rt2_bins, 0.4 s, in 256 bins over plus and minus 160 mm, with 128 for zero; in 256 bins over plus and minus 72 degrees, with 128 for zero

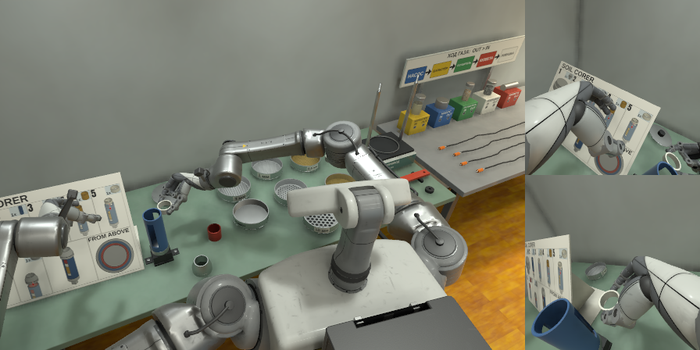R 587 324 902, -28 71 -65, 93 36 0, 25, tips 13 20 134, 16 74 135, 7 47 72, -11 45 63. L 466 512 1032, 57 -48 -67, -64 -77 0, 62, tips 12 -12 134, 25 -90 136, 7 -90 135, -11 -43 71. Base. Camera -304 260 1711, 75 -20 -63, -26 -97 1

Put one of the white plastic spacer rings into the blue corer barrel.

0 95 129 176 125 127 144 231 128 128 128 128 128 128 128 129 126 128 129 126 128 128 128 128 128 128 102 128 128 128 128 128 128 128 128 128 128 128 128 128 128 128
